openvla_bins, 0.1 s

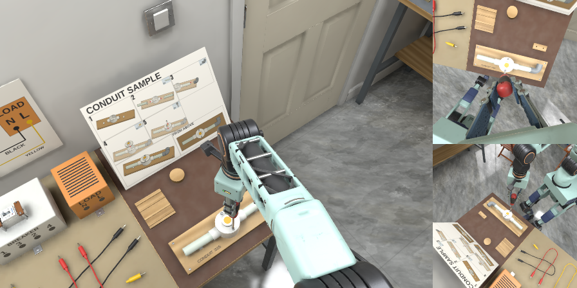R 43 143 914, 1 54 84, 44 -76 48, 32. Camera 1082, -2 -55 -84

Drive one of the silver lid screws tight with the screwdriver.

128 127 127 127 117 112 50
